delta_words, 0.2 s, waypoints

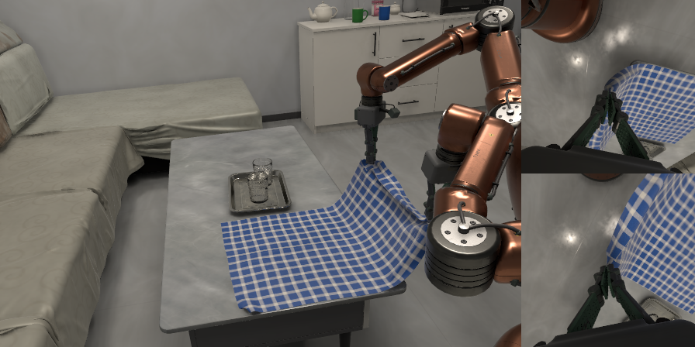R 319 592 1296, 2 100 -1, -56 0 -83, 2. L 394 591 946, -3 96 26, -99 0 -13, 2. Camera 786, -3 43 90, 100 7 0

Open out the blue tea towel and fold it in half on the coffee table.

R left 57 up 52 near 11 tipaway 3 ccw 2 tipleft 4 close 2 L left 57 up 55 near 11 tipaway 4 ccw 4 tipleft 1 close 2
